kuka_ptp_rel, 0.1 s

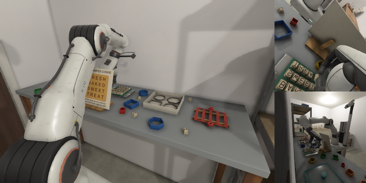R joints -21 45 54 -27 132 153, 608 283 866, 13 19 -97, -99 7 -12, 1, tips 25 50 155, 26 81 157, 9 64 89, -15 61 79, -31 59 72. Torso joints 355. Base. Camera -25 -268 1189, 81 44 -39, 47 -88 -2

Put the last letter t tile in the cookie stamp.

PTP_REL {A1 0.16, A2 0.12, A3 0.10, A4 0.40, A5 -0.17, A6 0.41}
GRIP(0.0)
